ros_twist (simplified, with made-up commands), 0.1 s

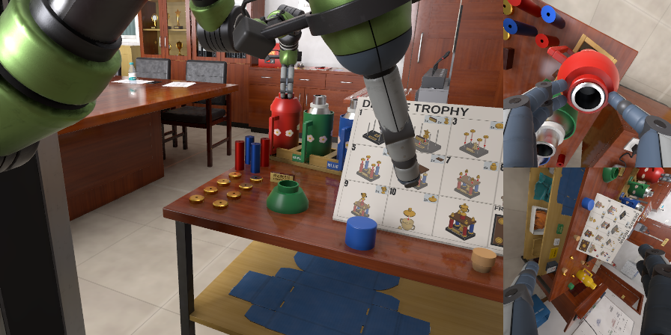R 459 -124 357, 25 76 -60, -28 65 70, 126, tips 0 -75 146, 12 74 147, -12 74 147. L 261 842 223, 0 -1 -100, -8 100 -1, 52, tips 0 35 145, 12 -34 147, -12 -34 147. Base. Camera 420 -489 405, -19 93 -32, 98 21 1

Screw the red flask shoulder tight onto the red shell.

right_twist: {linear: {x: 0.000, y: 0.000, z: 0.000}, angular: {x: 0.00, y: 0.00, z: 0.00}}
right_gripper: {position: 0.126}
right_thumb: {thumb_x: 0.000, thumb_y: 0.000, thumb_z: 0.000}
right_index: {index_x: 0.000, index_y: 0.000, index_z: 0.000}
right_middle: {middle_x: 0.000, middle_y: 0.000, middle_z: 0.000}
left_twist: {linear: {x: -0.001, y: 0.001, z: 0.006}, angular: {x: 0.02, y: 0.00, z: 1.77}}
left_gripper: {position: 0.061}
left_thumb: {thumb_x: 0.000, thumb_y: 0.014, thumb_z: 0.010}
left_index: {index_x: 0.000, index_y: 0.000, index_z: 0.000}
left_middle: {middle_x: 0.000, middle_y: 0.000, middle_z: 0.000}
cmd_vel: {linear: {x: 0.000, y: 0.000}, angular: {z: 0.00}}
